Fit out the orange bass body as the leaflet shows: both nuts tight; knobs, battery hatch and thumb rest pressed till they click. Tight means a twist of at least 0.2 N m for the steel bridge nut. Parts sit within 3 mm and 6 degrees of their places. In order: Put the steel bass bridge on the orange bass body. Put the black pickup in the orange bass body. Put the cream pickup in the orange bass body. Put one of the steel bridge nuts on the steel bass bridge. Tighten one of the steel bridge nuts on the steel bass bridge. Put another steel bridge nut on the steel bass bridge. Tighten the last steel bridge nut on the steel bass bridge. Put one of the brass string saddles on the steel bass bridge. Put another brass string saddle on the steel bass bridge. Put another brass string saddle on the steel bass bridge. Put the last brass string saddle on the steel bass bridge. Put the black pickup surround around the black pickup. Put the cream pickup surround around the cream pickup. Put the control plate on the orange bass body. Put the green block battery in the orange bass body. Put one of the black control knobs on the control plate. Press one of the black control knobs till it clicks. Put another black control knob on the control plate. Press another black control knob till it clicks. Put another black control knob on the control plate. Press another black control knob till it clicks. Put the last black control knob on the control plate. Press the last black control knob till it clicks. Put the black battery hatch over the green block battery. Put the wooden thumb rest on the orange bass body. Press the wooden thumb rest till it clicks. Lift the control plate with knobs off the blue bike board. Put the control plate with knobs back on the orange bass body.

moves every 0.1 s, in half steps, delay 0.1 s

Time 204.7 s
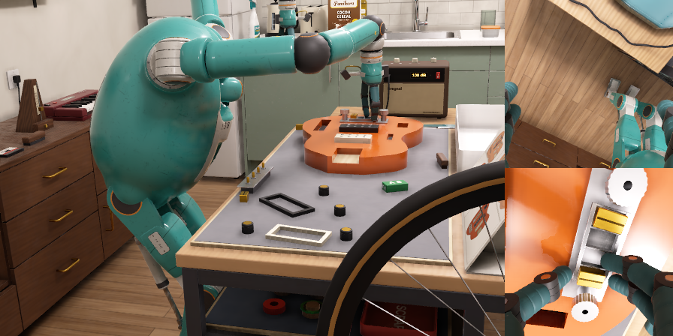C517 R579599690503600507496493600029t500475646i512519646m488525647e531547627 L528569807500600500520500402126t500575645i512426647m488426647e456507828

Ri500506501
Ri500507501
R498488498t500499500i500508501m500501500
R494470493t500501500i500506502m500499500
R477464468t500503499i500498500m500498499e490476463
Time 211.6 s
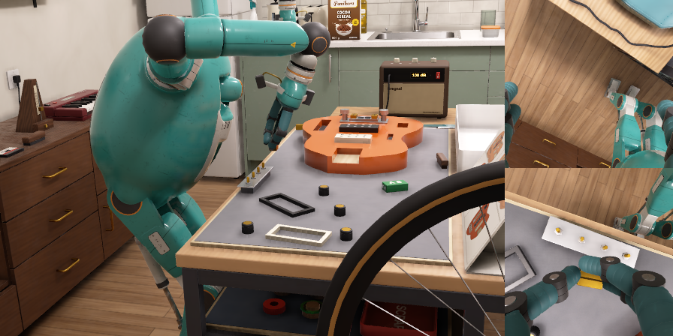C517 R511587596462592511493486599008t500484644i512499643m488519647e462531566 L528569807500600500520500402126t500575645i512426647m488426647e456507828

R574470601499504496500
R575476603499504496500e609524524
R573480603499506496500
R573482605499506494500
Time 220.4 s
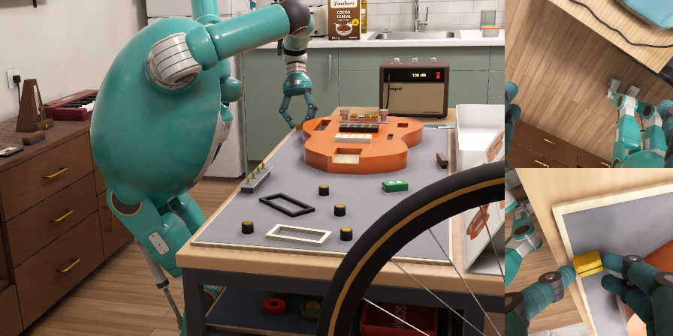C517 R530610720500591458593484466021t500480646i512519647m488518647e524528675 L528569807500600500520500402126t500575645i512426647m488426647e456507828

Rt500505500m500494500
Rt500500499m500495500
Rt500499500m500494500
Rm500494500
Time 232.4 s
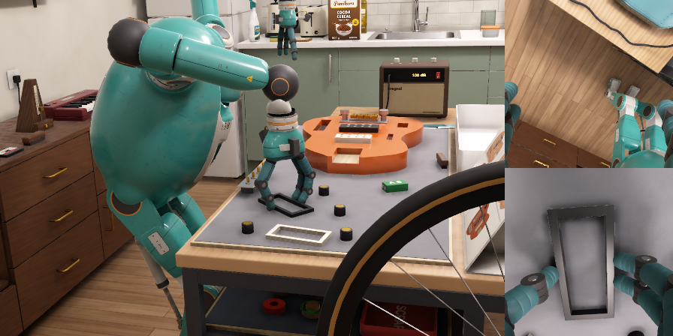C517 R512611557502600501585498553051t500463645i512531646m488531646e440530567 L528569807500600500520500402126t500575645i512426647m488426647e456507828

R500496500500500498500
R502494502
R507484513
R515472532
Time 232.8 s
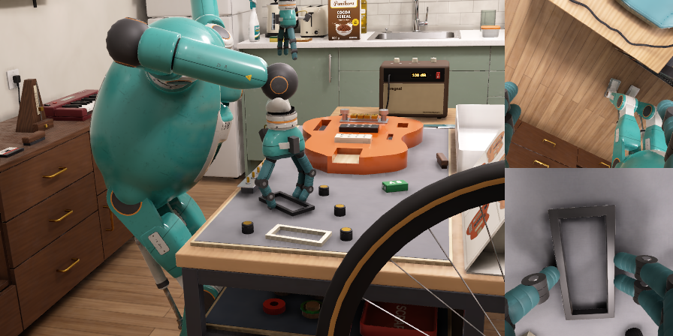C517 R512609558503600501585497553051t500463645i512531646m488532646e439530567 L528569807500600500520500402126t500575645i512426647m488426647e456507828

R534462564502494500500
R550462594502488500500
R560466610502480498500
R561468616504476497500
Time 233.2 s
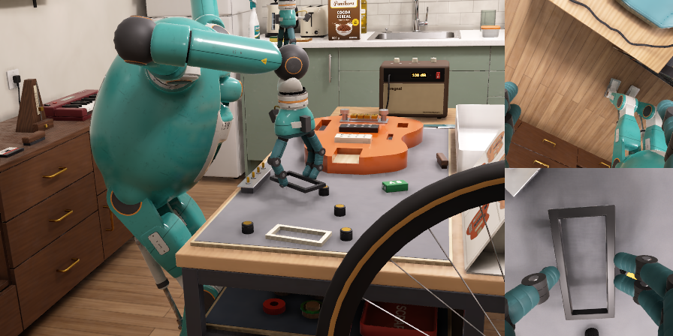C517 R520602572503600502581496558051t500463645i512531646m488532646e443530567 L528569807500600500520500402126t500575645i512426647m488426647e456507828

R561470616504472497500
R563474616504470499500
R563478618506470499500e595484515
R563478618506470499500e599478524
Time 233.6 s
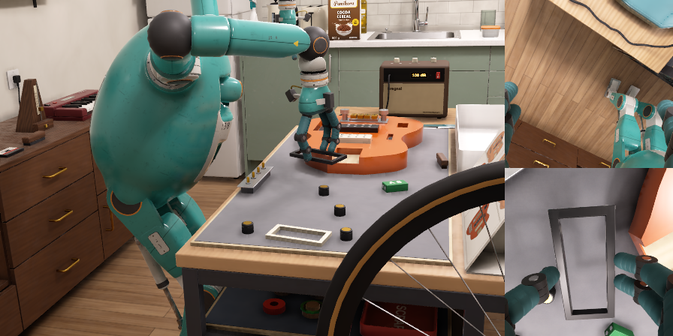C517 R535595601504600506565493575051t500463645i512531646m488532646e465527568 L528569807500600500520500402126t500575645i512426647m488426647e456507828

R563478618505470497500
R561482618506470499500
R562484620506470499500
R564486619504472499500e602488558
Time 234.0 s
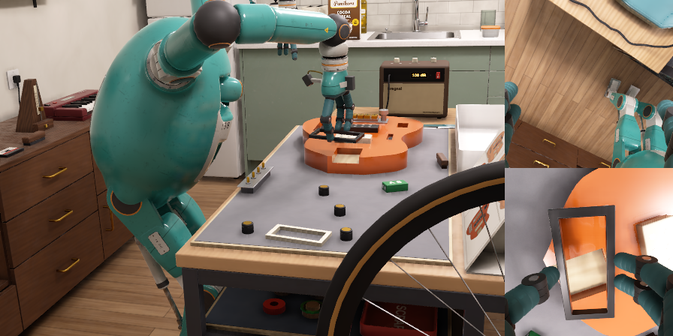C517 R549591627503599510547490588051t500463645i512531646m488532646e487524576 L528569807500600500520500402126t500575645i512426647m488426647e456507828

R562490620504474499500e598488567
R560490620504478497500e594492576
R557496617504484499500e587496582
R549504608502490500500
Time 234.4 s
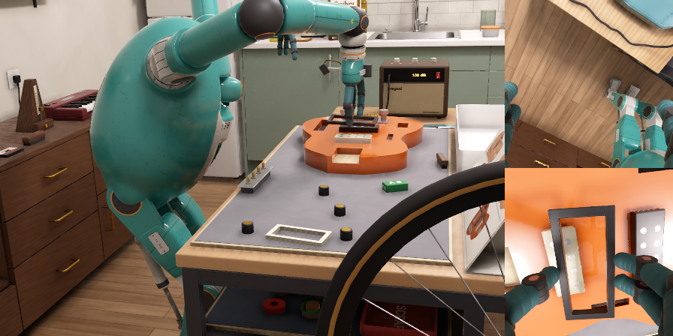C517 R562590652501599513532488594051t500463645i512531646m488532646e508522593 L528569807500600500520500402126t500575645i512426647m488426647e456507828

R534512585
R518520556
R507512525
R501504506
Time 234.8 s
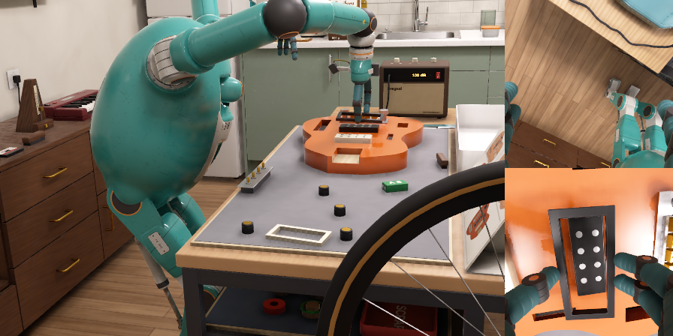C517 R567592666501599513530487594051t500464645i512531646m488532646e516523603 L528569807500600500520500402126t500575645i512426647m488426647e456507828

hold
hold
hold
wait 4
R500504500
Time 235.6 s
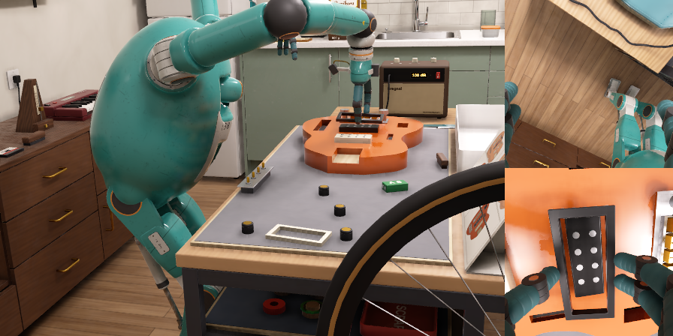C517 R567592666501599513530487594051t500464645i512531646m488532646e516524602 L528569807500600500520500402126t500575645i512426647m488426647e456507828

R500508500500498500500
R498512500
R498512500
R498512500498498500500
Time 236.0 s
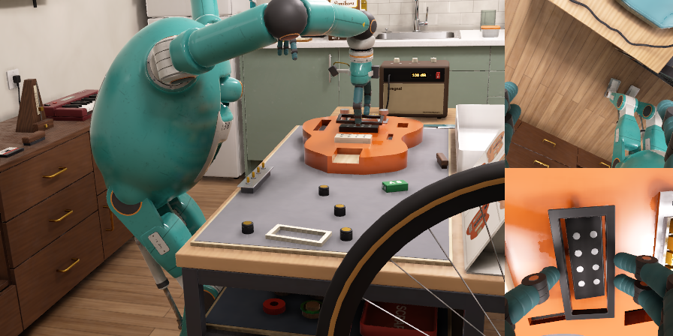C517 R567594666501599513529487595051t500464645i512531646m488532646e516524602 L528569807500600500520500402126t500575645i512426647m488426647e456507828

R500510502
R500510502
R500508500
R498504502
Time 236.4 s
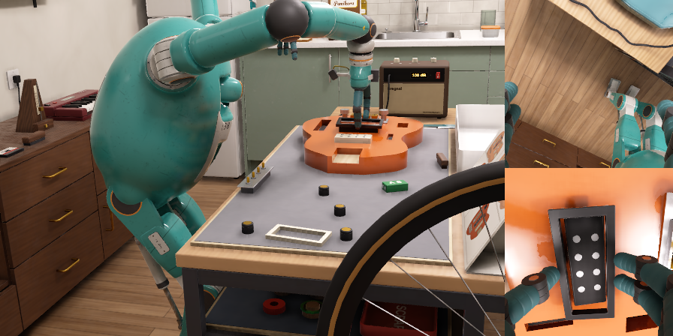C517 R566596666501599512529488595051t500464645i512531646m488532646e517526603 L528569807500600500520500402126t500575645i512426647m488426647e456507828

R497502505
R497506507496500501500
R499510504490500500500
R501510504485500499500
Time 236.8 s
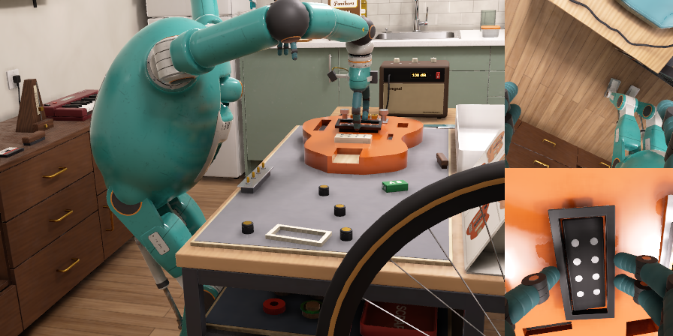C517 R566598667500599510529490595051t500464645i512531646m488532646e518525605 L528569807500600500520500402126t500575645i512426647m488426647e456507828

R500510502487500499500
R500510500489500498500
R500512500492500500500
R500508500
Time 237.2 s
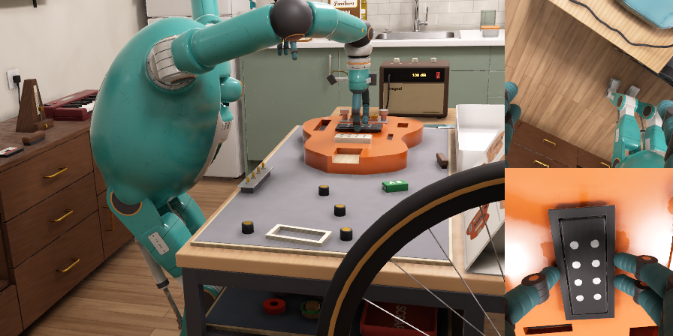C517 R566600667501600501528498596051t500464645i512531646m488532646e520525608 L528569807500600500520500402126t500575645i512426647m488426647e456507828

R500504500
R500502500
hold
Rt500508499i500495500m500495500
Rt500504500i500498500m500498500
Rt500499500i500501500m500501500
Rt500498500i500502500m500502500
Rt500497500i500503500m500503500
Rt500496500i500504500m500504500
Rt500495500i500507500m500506500
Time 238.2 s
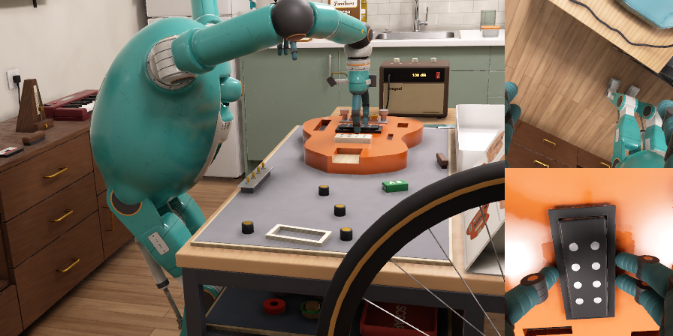C517 R566601667501600500528499596054t500462645i512533646m488534647e520525608 L528569807500600500520500402126t500575645i512426647m488426647e456507828

Rt500494500i500508500
Rt500495500i500508500
Rt500496500i500507500
Rm500502500
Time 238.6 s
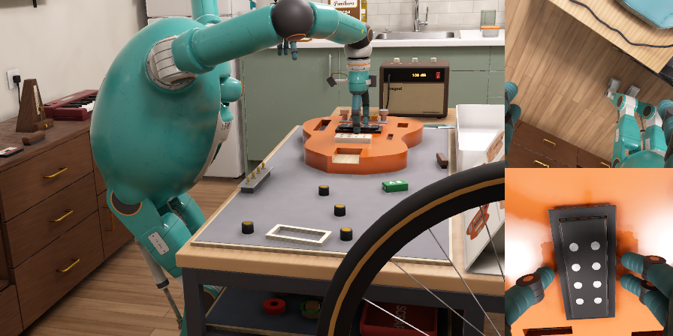C517 R566601667501600500528499596065t500457645i512540646m488538646e520525608 L528569807500600500520500402126t500575645i512426647m488426647e456507828

hold
R500500500t500502500i500499500m500500501
Rt500506500i500494500m500497500
Rt500509500i500492500m500495500
R499488496t500506500i500494500m500496499e496488501
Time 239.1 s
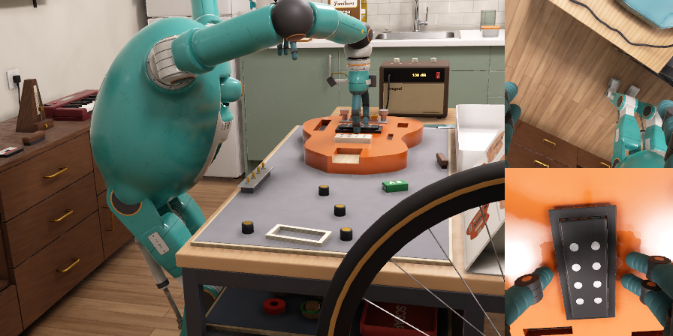C517 R566601667501600501528499596062t500459645i512540646m488538647e520525608 L528569807500600500520500402126t500575645i512426647m488426647e456507828

R496470489t500501500i500499500m500500499e489476494
R487462460t500495500i500504500m500505500
R471470418i500505500m500506500
R462474387500502500500
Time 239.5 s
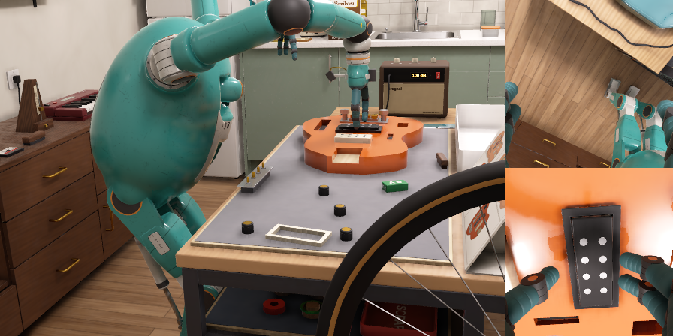C517 R564595661501600500528499596060t500461645i512538646m488538646e514521601 L528569807500600499520499402126t500575645i512426647m488426647e456507828

R458482376500504500500t500498500m500502500e420492412
R458490376500504500500e413498416
R458492376500504500500e411504425
R458494376500506502500e411508435
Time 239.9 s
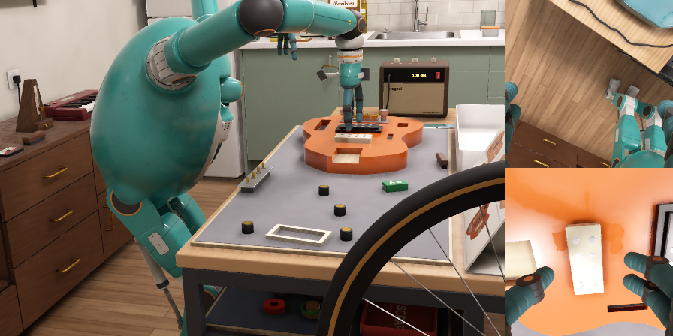C517 R555591634502600501531499595065t500458645i512541646m488541646e496521583 L528569807500600499520499402126t500575645i512426647m488426647e456507828

R457496374500506502500e410512443
R457498374500506500500e410514451
R457500374500506500500e412516459
R458502376e418516468
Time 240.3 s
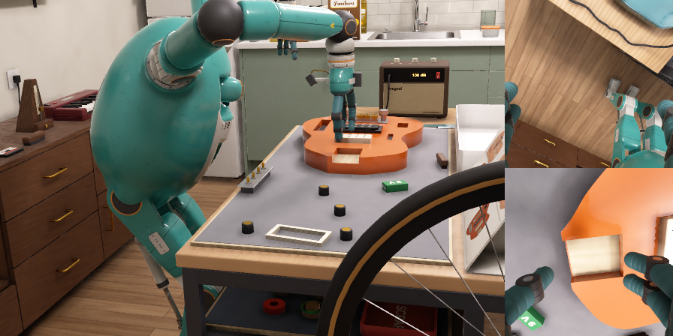C517 R546591607502600502535498594066t500458645i512541646m488541646e476524572 L528569807500600499520499402126t500575645i512426647m488426647e456507828

R459500374500504500500
R457504374500506502500
R457506374500506502500
R458508376500506500500
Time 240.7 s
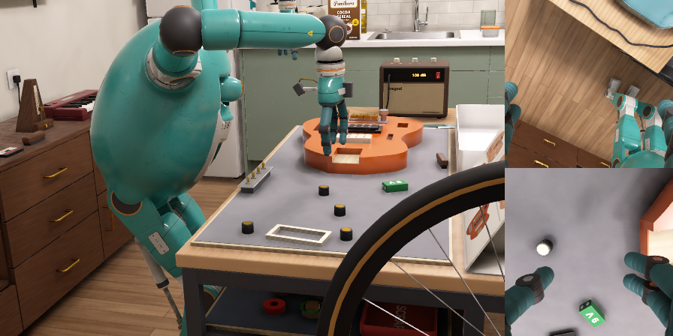C517 R537591580501600502538497592066t500458645i512541646m488541646e460527567 L528569807500600499520499402126t500575645i512426647m488426647e456507828

R458508376498506500500
R460510376498506500500
R460514376500504500500
R460518376500504500500
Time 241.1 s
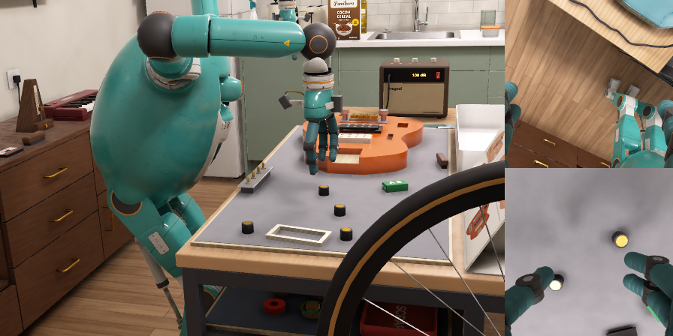C517 R528593553501600503542497591066t500458645i512541646m488541646e453529567 L528569807500600499520499402126t500575645i512426647m488426647e456507828

R458520376
R461526381498502500500
R462534387
R471538412
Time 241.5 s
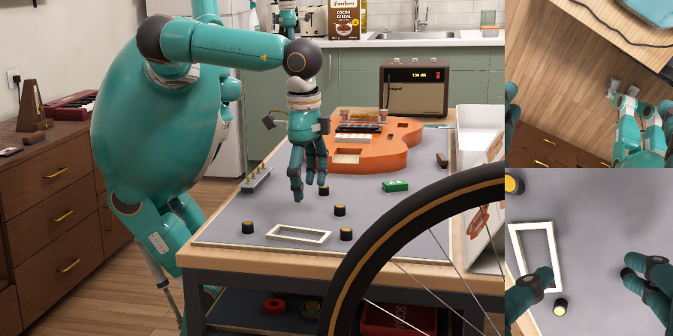C517 R520597530501600503544497590066t500458645i512541646m488541646e455530566 L528569807500600499520500402126t500575645i512426647m488426647e456507828

R482536442
R492526471
hold
hold
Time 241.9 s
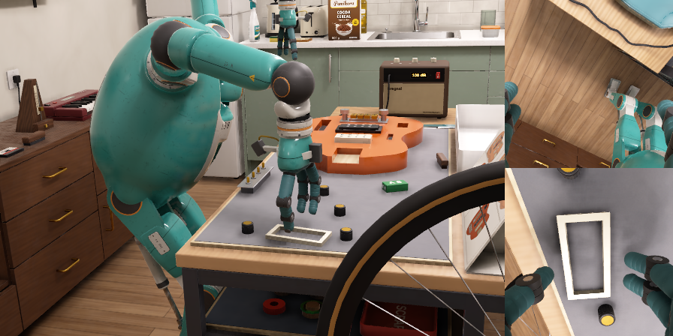C517 R515605516501600503544497590066t500458645i512541646m488541646e461533566 L528569807500600500520500402126t500575645i512426647m488426647e456507828

R500500502
hold
R500504500t500501500i500499500m500499500
R500518500t500505500i500497500m500497500
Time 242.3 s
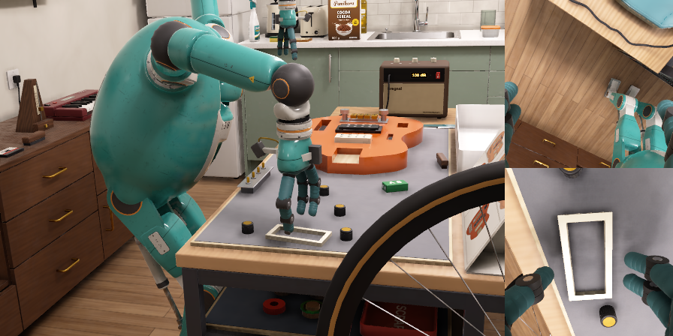C517 R515605517501600502544497590066t500458645i512541646m488541646e461533566 L528569807500600500520500402126t500575645i512426647m488426647e456507828

R500532502t500501500i500500501m500500501
R500534502t500504500i500497500m500497500
R500526500t500500501i500499500m500499500
R500514500502500498500t500500501
